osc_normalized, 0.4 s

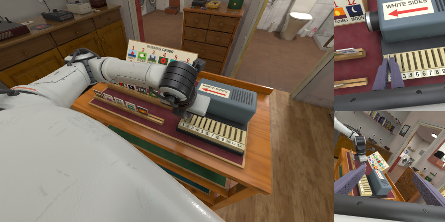R 379 -229 356, 37 92 -7, 86 -32 41, 128. L 436 194 81, 48 11 -87, 23 -97 1, 7. Base. Head 39 49. Camera 131 49 466, 51 41 -75, 63 -78 0

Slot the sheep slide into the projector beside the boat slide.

[0.000, 0.000, 0.000, 0.000, 0.000, 0.000, -1.00, -0.001, 0.009, 0.195, 0.000, -0.001, -0.067, 0.87, 0.000, 0.000, 0.000, 0.000, 0.000]
